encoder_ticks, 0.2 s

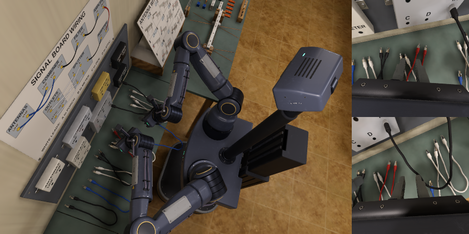R joints 7 57 65 121 -100 87 123, 430 -19 951, 57 -10 -81, -30 -95 -10, 24. L joints 44 54 76 122 -102 60 62, 488 118 944, 55 -19 -82, -33 -95 0, 21. Torso joints 507. Base. Camera 286 410 1985, 0 -43 -91, -94 -31 15
2124,2700,2783,3419,909,3039,3449,24,2545,2664,2915,3439,882,2733,2751,21,507,0,0,2048

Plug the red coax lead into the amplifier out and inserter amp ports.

2061,2761,2735,3433,888,3081,3610,24,2568,2707,2879,3458,836,2685,2689,21,507,0,0,2048
